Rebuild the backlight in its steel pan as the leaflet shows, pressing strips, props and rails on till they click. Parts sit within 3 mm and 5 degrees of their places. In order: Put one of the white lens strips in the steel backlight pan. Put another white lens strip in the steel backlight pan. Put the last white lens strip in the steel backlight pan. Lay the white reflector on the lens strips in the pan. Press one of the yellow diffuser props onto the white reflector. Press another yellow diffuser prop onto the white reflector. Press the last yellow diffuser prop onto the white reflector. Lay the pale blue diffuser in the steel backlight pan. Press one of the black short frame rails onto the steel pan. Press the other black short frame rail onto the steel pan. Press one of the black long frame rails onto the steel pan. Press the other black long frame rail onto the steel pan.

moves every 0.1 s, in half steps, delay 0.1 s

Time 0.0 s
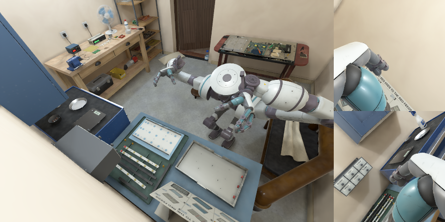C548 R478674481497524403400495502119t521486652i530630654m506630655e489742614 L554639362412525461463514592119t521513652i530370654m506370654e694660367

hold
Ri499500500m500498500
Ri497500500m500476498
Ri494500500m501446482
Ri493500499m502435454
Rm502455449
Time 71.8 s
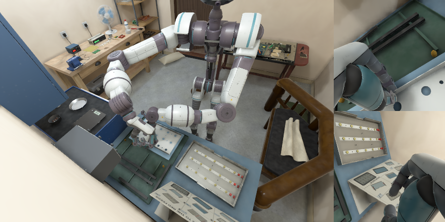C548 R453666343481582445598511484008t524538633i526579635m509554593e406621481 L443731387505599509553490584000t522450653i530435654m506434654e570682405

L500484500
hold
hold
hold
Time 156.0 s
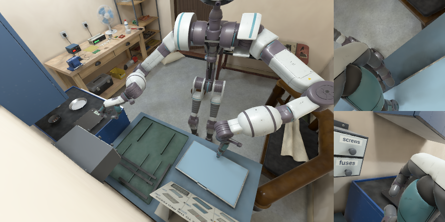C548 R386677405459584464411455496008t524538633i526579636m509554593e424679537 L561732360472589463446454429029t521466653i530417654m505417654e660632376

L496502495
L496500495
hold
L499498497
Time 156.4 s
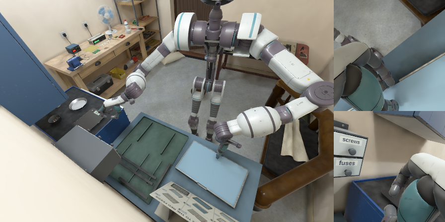C548 R386677406459584464411455496008t524538633i526579636m509554593e424679537 L561733360472589463446454429029t521466653i530417654m505417654e659632376

L502488501
L503476504
L504468505
L504468505
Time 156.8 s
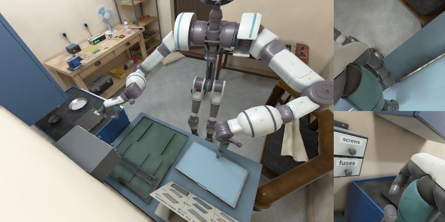C548 R386677406459584464411455496008t524538633i526579636m509554593e424679537 L561729360472589463446454429029t521466653i530417654m505417654e660631376

L502478501
hold
hold
hold
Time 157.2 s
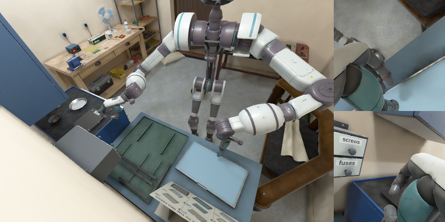C548 R386677406459584464411455496008t524538633i526579636m509554593e424679537 L561726360472589463446454429029t521466653i530417654m505417654e661630376

hold
R526510489501486507500t500504500i500496500 L526472502500490500500t500499500i500502500m500502500
R552522477503472515500t501505499i501495498m500500499 L555446503500480500500t501495499m500501500
R571528471503462520500t500501500i500499499m500500501e498490535 L583430504499470502500t500499500i500500501
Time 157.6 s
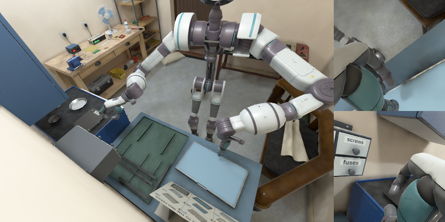C548 R390679403459583462414451488004t524541633i527576635m509554593e424679539 L566721360475589461451454426026t521465653i530419654m506418654e666627378

R571526471505462521500t500500499i500498500m500500501e494484530 L596436510501464503500t500498500i500501500
R567528469507462517500t501506497i501493497m500500497e490482524 L601438509501460503500t501491498i500507498m500504499
R564528467510462516500t500499501i500500501m500500499 L601440509501460503500t500499500i500502499m501500500
R562530466511460514500t500500501i500500501 L602448511501462503500t500503501i500498501m500500501
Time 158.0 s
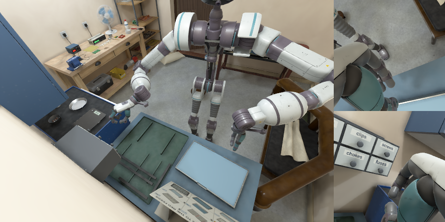C548 R403684396459579456427442464000t525544631i527571633m509554591e423676543 L586708362484588456473453416017t522459652i530423653m506420654e686619389

R562528466513460514500t499498502i499503502m500500502 L604450512501460503500m500499501
R561528468513462514500e482476500 L608454512501460503500
R559528467514462512500 L609458511501460503500
R557530468515462510500 L612466510502460501500t500501500
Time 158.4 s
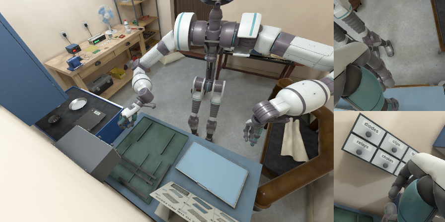C548 R416690390463580453445440442002t524542633i527574635m509554593e420672543 L608699364494588453497452412025t521464653i530419655m506419655e705613405

R556530465518462509500 L611474507502460501500
R556530465518462509500 L610482504502460501500
R553530466519462507500 L604488503501464503500
R553532466519462507500 L569494501502478501500
